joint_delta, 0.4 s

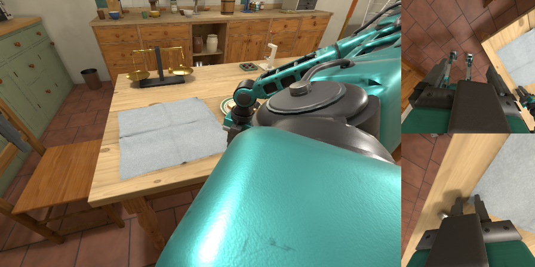R joints 62 117 -98 122 83 -55 -84, 186 -498 13, 1 0 -100, 100 0 1, 30. L joints 103 5 -86 76 102 -98 73, 451 -41 242, 0 0 -100, 0 -100 0, 94. Torso joints 136. Camera 82 -72 447, 37 -65 -66, -87 -50 0

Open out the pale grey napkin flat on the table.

R527528526496552477534499 L502499501497501498499500 T498
